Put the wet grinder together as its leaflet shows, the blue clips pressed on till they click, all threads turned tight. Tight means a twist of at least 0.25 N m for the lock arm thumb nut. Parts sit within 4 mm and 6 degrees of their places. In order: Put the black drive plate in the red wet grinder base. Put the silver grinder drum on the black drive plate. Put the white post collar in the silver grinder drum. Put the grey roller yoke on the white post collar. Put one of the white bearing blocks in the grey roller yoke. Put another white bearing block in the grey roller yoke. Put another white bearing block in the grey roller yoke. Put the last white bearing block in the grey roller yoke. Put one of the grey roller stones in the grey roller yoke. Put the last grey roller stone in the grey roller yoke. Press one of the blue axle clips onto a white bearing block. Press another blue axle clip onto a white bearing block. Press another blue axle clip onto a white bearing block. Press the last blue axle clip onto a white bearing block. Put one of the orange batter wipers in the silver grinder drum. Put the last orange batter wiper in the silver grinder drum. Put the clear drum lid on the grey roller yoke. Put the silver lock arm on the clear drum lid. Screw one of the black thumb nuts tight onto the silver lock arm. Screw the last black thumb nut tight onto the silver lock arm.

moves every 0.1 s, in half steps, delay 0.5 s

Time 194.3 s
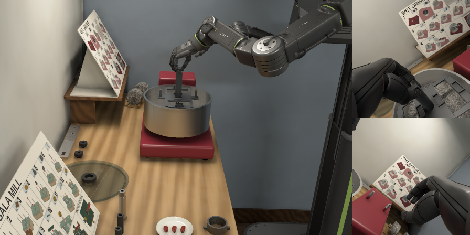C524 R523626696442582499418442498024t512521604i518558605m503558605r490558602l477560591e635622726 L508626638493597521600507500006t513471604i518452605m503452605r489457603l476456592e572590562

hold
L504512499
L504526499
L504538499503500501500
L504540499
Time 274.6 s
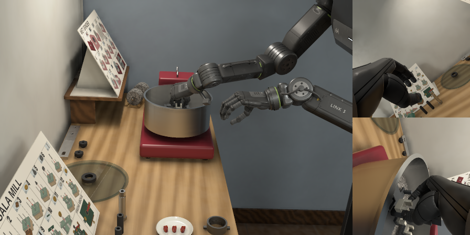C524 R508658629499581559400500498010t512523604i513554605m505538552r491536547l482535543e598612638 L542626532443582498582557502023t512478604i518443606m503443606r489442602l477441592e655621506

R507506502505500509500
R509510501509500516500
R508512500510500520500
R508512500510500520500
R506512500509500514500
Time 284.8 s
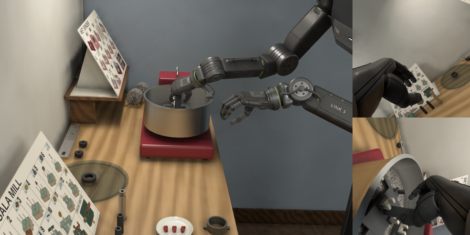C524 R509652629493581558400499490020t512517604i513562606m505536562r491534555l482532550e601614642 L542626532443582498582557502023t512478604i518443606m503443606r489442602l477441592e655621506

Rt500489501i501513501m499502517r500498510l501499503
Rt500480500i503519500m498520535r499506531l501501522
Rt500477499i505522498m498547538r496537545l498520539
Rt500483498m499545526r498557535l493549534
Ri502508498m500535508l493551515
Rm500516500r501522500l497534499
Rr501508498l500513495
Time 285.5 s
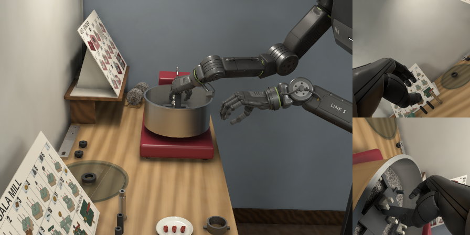C524 R509652629494581558400499491030t512510605i513570607m505536573r492532562l482532552e601614642 L542626532443582498582557502023t512478604i518443606m503443606r489442602l477441592e655621506

R504496501t500501501i500499501m500501500r500502499
R520480496500500506500m500499500l500503499
R537462491498500515500
R562440489498500528500
R579424492499500536500
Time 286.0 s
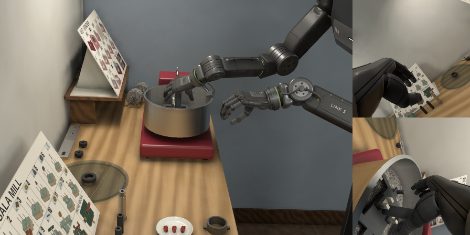C524 R509652629494581558400499491080t512490603i518589604m503588606r489586603l477583588e601614642 L542626532443582498582557502023t512478604i518443606m503443606r489442602l477441592e655621506

R590416501499500542500e582540548
R593418509499500544500e585534549
R584428514500502540500e585532532
R572438515501502535500e579526517
R554452512500502527500e559518509
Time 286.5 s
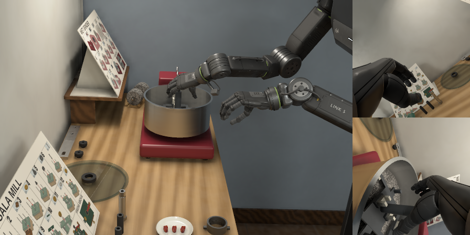C524 R516644627483580558401486490080t512491604i518587605m503588605r489588602l477587586e610619646 L542626532443582498582557502023t512478604i518443606m503443606r489442602l477441592e655620506

R538466509500502519500
R523480505
R512490505502500506500
hold
R503498501501500502500
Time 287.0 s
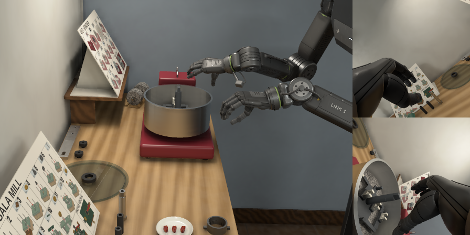C524 R531629629462573557409460491080t512492604i518587605m503588605r489588602l477587586e626626652 L542626532443582498582558502023t512478604i518443606m503443606r489442602l477441592e654621506

hold
hold
B502498500
B508494500
B517487500
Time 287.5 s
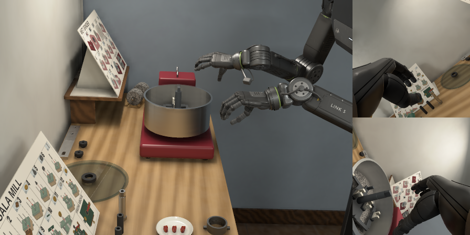C524 R534627630459571557411456491080t512492604i518587605m503588605r489588602l477587586e629626653 L542626532443582498582557502023t512478604i518443606m503443606r489442602l477441592e654621506

B526481500
B534474499
B541469499
B547465500
B551462500
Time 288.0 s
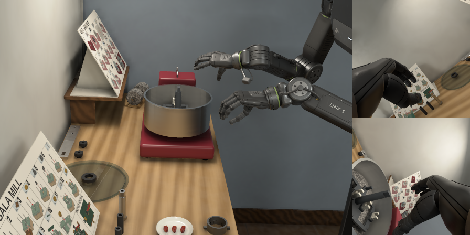C524 R532626631459571558411455491080t512492604i518587605m503588605r489588602l477587586e625626656 L540626534442582498582558502023t512478604i518443606m503443606r489442602l477441592e651621509

B553460499
B554459499
B553459499
B551461499
B547464499
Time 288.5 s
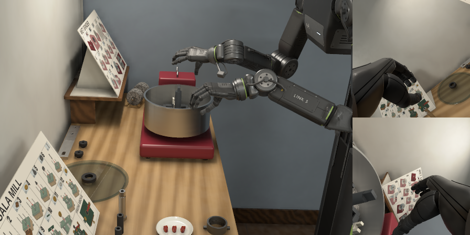C524 R508627649459571557411456491080t512492604i518587605m503588605r489588602l477587586e603626672 L516626551442582498582558502023t512478604i518443606m503443606r489442602l477441592e628621525

B542469500
B535474500
B527479500
B519485500
B510493500
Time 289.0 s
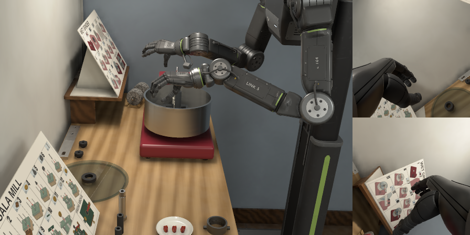C524 R477627671459571557411456491080t512492604i518587605m503588605r489588602l477587586e575626692 L485626574443582498582557502023t512478604i518443606m503443606r489442602l477441592e600621545

hold
hold
hold
hold
hold
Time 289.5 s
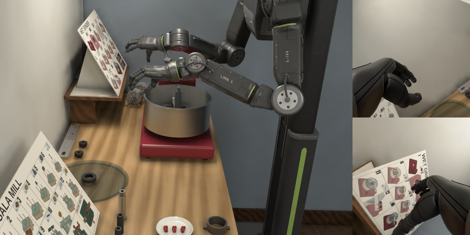C524 R466627680459571557411456492080t512492604i518587605m503588605r489588602l477587586e562626702 L474626582443582498582557502023t512478604i518443606m503443606r489442602l477441592e587620555

hold
hold
hold
R504498501
hold
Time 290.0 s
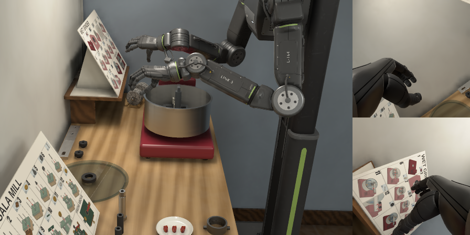C524 R467627679459571558411456491080t512492604i518587605m503588605r489588602l477587586e562626701 L474626581443582498582557502023t512478604i518443606m503443606r489442602l477441592e587621554

hold
hold
R501500504498500501500
R502508514491502499500
R500520527482504497500
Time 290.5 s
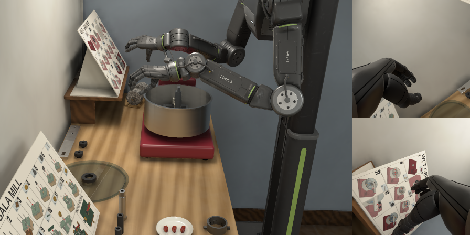C524 R467627679459571558411456491080t512492604i518587605m503588605r489588602l477587586e562626702 L474626581443582498582558502023t512478604i518443606m503443606r489442602l477441592e587621555

R500532546471506494500
R500542561462506491500
R504546574457506490500
R509548581453508490500
R513548588453508490500
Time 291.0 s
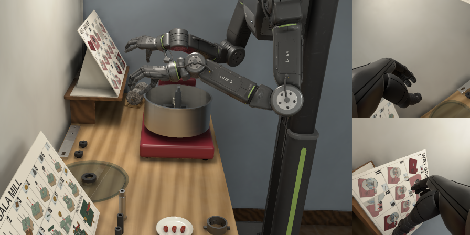C524 R467628680460574555410456494080t512492604i518587605m503588605r489588602l477587586e563626702 L474626581443582498582558502023t512478604i518443606m503443606r489442602l477441592e587621555

R516548591453508490500
R516552591455508491500
R513560594460508492500
R505574595467506494500e524482557
R497588597474506496500e513480555
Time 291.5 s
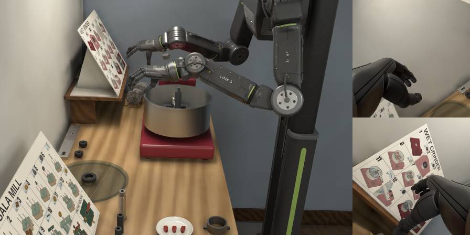C524 R467638694468589532408463511080t512492604i518587605m503588605r489588602l477587586e569626710 L474626581443582498582557502023t512478604i518443606m503443606r489442602l477441592e587621555

R491598597480504496500e502482547
R489600593482504497500e491482538
R490592583484504497500e484484530
R491578570487504498500
R493558552491502499500
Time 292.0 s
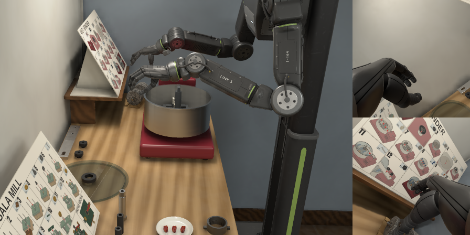C524 R469652712474596508407473524080t512492604i518587605m503588605r489588602l477587586e575623722 L474626581443582498582558502023t512478604i518443606m503443606r489442602l477441592e587620554

R496540535
R500520519497500499500
R500508508
hold
hold
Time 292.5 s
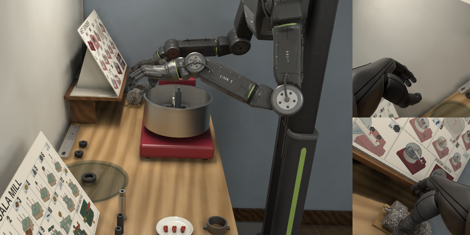C524 R467671728477597497407479529080t512492604i518587605m503588605r489588602l477587586e572620728 L474626581443582498582557502023t512478604i518443606m503443606r489442602l477441592e587620555

hold
hold
hold
R501498497
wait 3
R503504501498496507500
R501512504494492514500
R499520504493486523500
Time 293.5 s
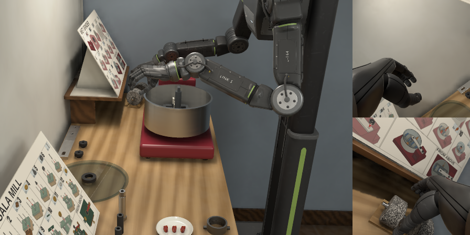C524 R466674731478597496406480529080t512492604i518587605m503588605r489588602l477587586e571619729 L474626581443582498582557502023t512478604i518443606m503443606r489442602l477441592e587620555

R497526505489484526500
R491538505493486523500
R484550503494492514500t500502501i500497501m500498500r500497500l500499501
R479560498t500504501m500499500l500498501
R477562493t500512503i500493502m500497500r500494500l500495503
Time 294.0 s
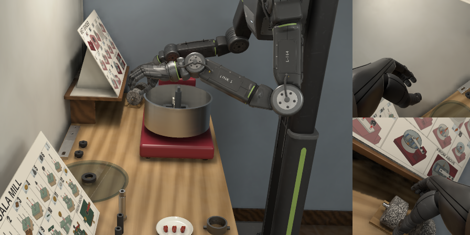C524 R466675731472596493407474526080t512492604i518587605m503588605r489588602l477587586e572618731 L474626581443582498582557502023t512478604i518443606m503443606r489442602l477441592e587620555

R481552491501500502500t500502500i500497500m500496500r500496500l500499501
R486538494t500502500m500495500r500495500l500499501
R492522496t500495499i500500499m500495500r500495500l500497502
Ri500498499m500495500r500495500l500496502
Ri500496500m500495500r500495500l500496502
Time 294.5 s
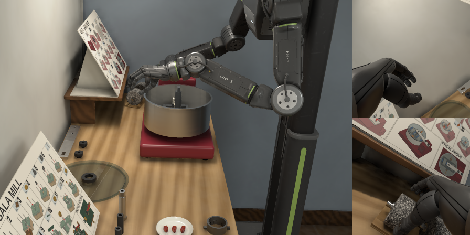C524 R462686731463592487408466521076t512496605i518584606m503587605r489585602l477585588e564617730 L474626581443582498582557502023t512478604i518443606m503443606r489442602l477441592e587620555

Ri500496500m500495500r500495500l500495502
R502500499i500495500m500495500r500501500
Rt500503501i500499500m500499500r500499500l500496501
Rt501518503i500493501m500497500r500498500
Rt501533502i500486501m500493500r500496500
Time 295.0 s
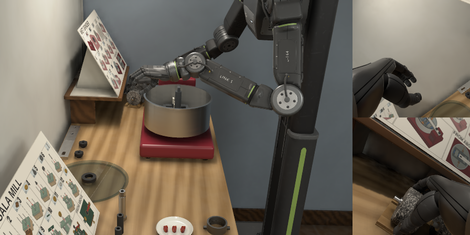C524 R460691730462592487409465521072t512494605i518579605m503579605r489578602l477580590e559617728 L474626581443582498582557502023t512478604i518443606m503443606r489442602l477441592e587620555

Rt501539499i499480500m500489499r500494500
Rt501536499m500488499
Ri499478499r501493500
Rt500533498i500478499m501487498r501492500
hold
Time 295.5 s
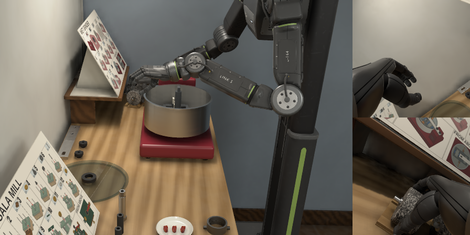C524 R460691730462592487409465521067t513498606i518578606m503578605r489578602l477575591e559617728 L474626581443582498582558502023t512478604i518443606m503443606r489442602l477441592e587620555

Rt499533499
hold
Rt499535499i500480499m500489499
R503494497
R512476490
R521452479
R531418465
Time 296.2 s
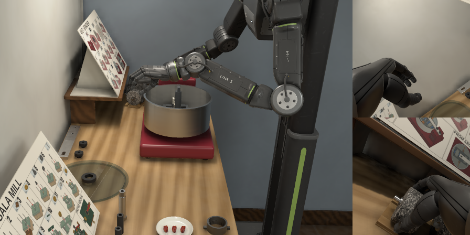C524 R460691730462592487409465521066t513498606i518577606m504577605r489577602l477575591e559617727 L474626581443582498582557502023t512478604i518443606m503443606r489442602l477441592e587620555

R538394455500498500500
R541372445
R540366439500496500500
R537366436
R534368435499496503500
R536370434499496503500e534500500
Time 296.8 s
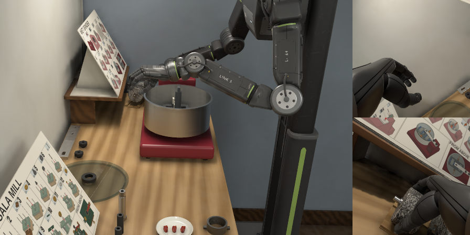C524 R464681725463592487408466521066t512498605i518577605m503577605r489577602l477575591e570620727 L474626581443582498582557502023t512478604i518443606m503443606r489442602l477441592e587620555

R537370432498496501500e521500502
R538372427500496500500e511502496
R540378420500494500500
R544394407501490502500
R549410395501486502500
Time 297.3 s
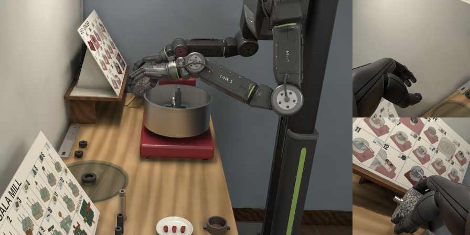C524 R471655713463592487408466519066t512498605i518577605m503577605r489577602l477575591e583621726 L474626581443582498582557502023t512478604i518443606m503443606r489442602l477441592e587620555

R551434381501482504500
R552454373502476506500
R554476366500474508500
R556492365502474506500
R559512373501474504500
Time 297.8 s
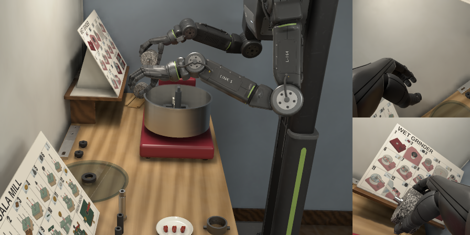C524 R480631694463592485407465514066t512498605i518577605m503577605r489577602l477575591e585622723 L474626581443582498582557502023t512478604i518443606m503443606r489442602l477441592e587621555

R560528385501476497500
R557546407501482483500
R553560429500490466500e499506475
R549574449499496456500e482504491
R547582462500498452500e479504498
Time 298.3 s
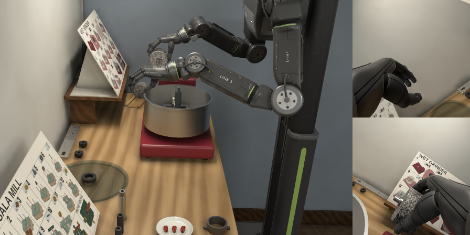C524 R491629667463591481408462497066t512498605i518577605m503577605r489577602l477575591e589626712 L474626581443582498582557502023t512478604i518443606m503443606r489442602l477441592e587621555

R542578474501498456500
R538568482501500462500
R527558487500500475500
R518550492500500485500t500534499
R510544497
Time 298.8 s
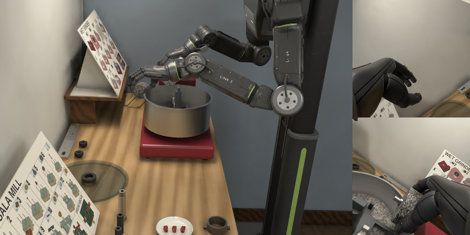C524 R502643654487597479401485492066t512498605i518577605m503577605r489577602l477575591e590626707 L474626581443582498582557502023t512478604i518443606m503443606r489442602l477441592e586620555

R504534501
R503522503
hold
hold
hold
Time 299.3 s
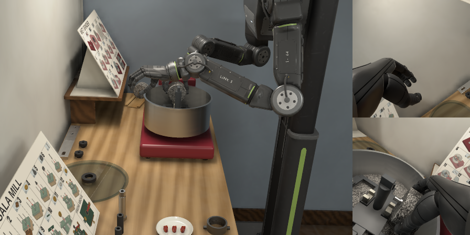C524 R507656651502598479400500492066t512498605i518577605m503577605r489577602l477575591e590627706 L474626581443582498582557502023t512478604i518443606m503443606r489442602l477441592e587621555

hold
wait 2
R501496502
hold
hold
R501496502
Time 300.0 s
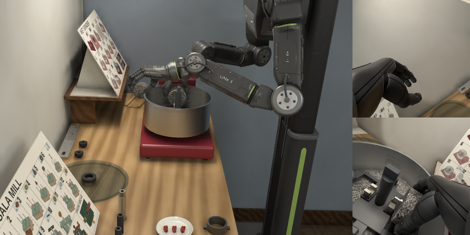C524 R507658651502598479400500492066t512498605i518577605m503577605r489577602l477575591e590627706 L474626581443582498582557502023t512478604i518443606m503443606r489442602l477441592e587621555

R501498504502500499500
R501502504
R501506504
R501510502
R501510502
R503510501
R503512501
R503496501
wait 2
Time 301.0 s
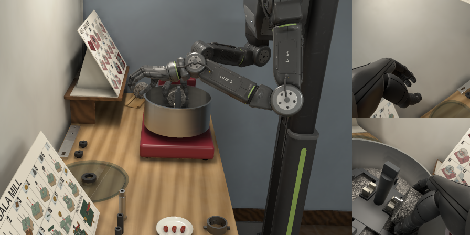C524 R506660652502598480400500492066t512498605i518577605m503577605r489577602l477575591e590627706 L474626581443582498582557502023t512478604i518443606m503443606r489442602l477441592e587621555

hold
hold
hold
R503492501
R503488503
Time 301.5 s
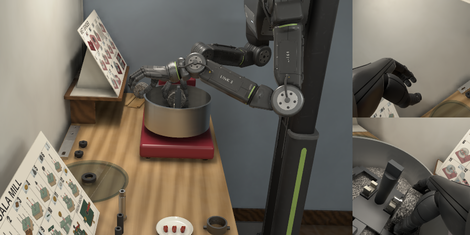C524 R506660652502598480400500492066t512498605i518577606m503577605r490576602l477575591e590627706 L474626581443582498582557502023t512478604i518443606m503443606r489442602l477441592e587621555

Rt501533500m501490500
R503490501
hold
hold
hold
hold
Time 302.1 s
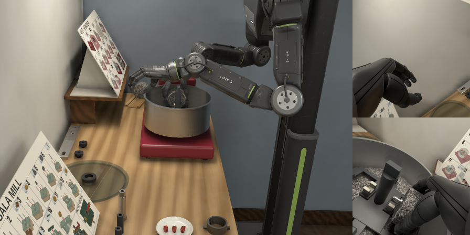C524 R506659652502598480400500492066t512498605i518577605m504577605r490577602l477575591e590627706 L474626581443582498582557502023t512478604i518443606m503443606r489442602l477441592e586621555

R503496501498500501500
R503496501496500501500
R503496501494500500500
R502496499494500500500
R504500499
R502504499
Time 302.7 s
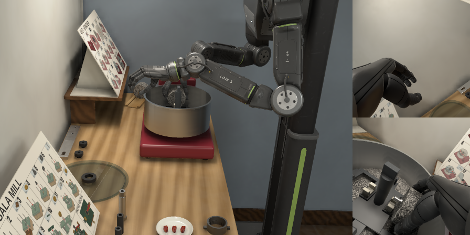C524 R506659652502598479400500492066t512498605i518577606m504577606r490577602l477575591e590627706 L474626581443582498582557502023t512478604i518443606m503443606r489442602l477441592e587621555

R503508501498500501500
R503510501
R503510501
R503512501
R503512501
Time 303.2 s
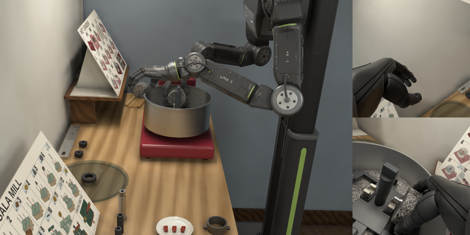C524 R506659651502597476400500492066t512498605i518577606m504577606r490577602l477575591e591626707 L474626581443582498582557502023t512478604i518443606m503443606r489442602l477441592e587621555

R503512501
R503510501
R503510501
R503512501
R503510501
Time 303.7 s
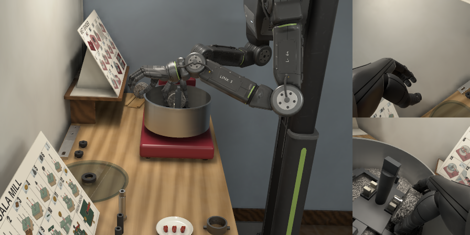C524 R506663652502597476400500492066t512498605i518577606m504577606r490577602l477575591e591626707 L474626581443582498582557502023t512478604i518443606m503443606r489442602l477441592e587621555

hold
hold
hold
R504500501t501518502i499489501m500494500r500496500
Rt500502500i500499500m500499500r500499500
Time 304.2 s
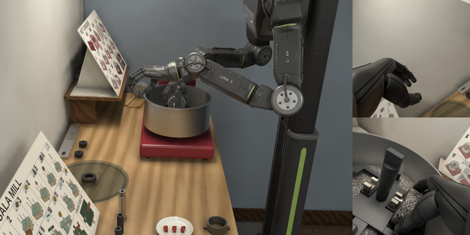C524 R506665652502597476400500492066t512498605i518577606m504577606r490577602l477575591e591626707 L474626581443582498582557502023t512478604i518443606m503443606r489442602l477441592e587621555

Rt500499500i500501500m500501500r500501500l500501500
R504500501t500499500i500501500m500502500r500502500
Rt500499500i500502500m500502500r500502500
Rt500499500i500502500m500502500r500503500l500502499
Rt500497499i500507500m500508500r500507500l500507497
Rt500496499r500508500l500510496
Ri500506499m500507500r500508500l500508496
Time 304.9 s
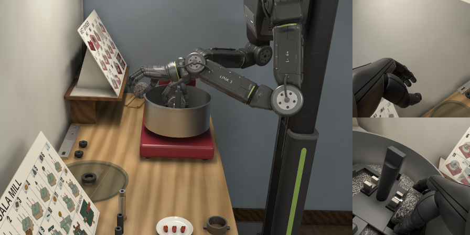C524 R507665652502597476400500492070t513495605i518579605m504578606r490578602l477576591e592626707 L474626581443582498582557502023t512478604i518443606m503443606r489442602l477441592e587621555

R503496501l500505497
Rl500503498
R503496501
hold
hold
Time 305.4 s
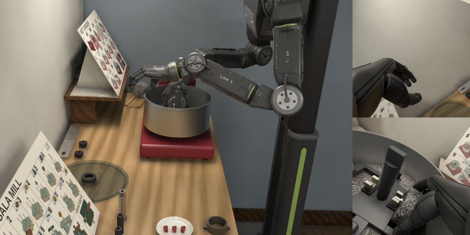C524 R507665651502597476400500492080t513492604i518587605m504587606r489586602l477584588e592626707 L474626581443582498582557502023t512478604i518443606m503443606r489442602l477441592e587621555

R500472500
R501444502t500501500i500499500m500499499r500498500l500499501
R495408510500500506500t500504501i500497501
R490386522500502515500t500501500i500499500r500499500
R481376540501504525500
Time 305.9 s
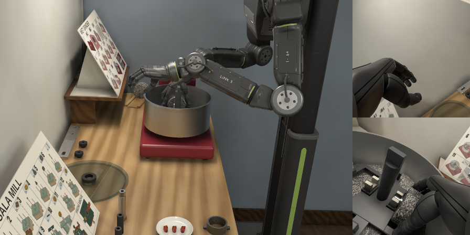C524 R507665652502597476400500492080t513490604i518589604m504589606r489590602l477587586e592626707 L474626581443582498582557502023t512478604i518443606m503443606r489442602l477441592e587621555

R472376557502504533500
R463388577503506537500t500499500
R456404593503508537500
R451434610506512525500e486480569
R446462622507516517500e482478569
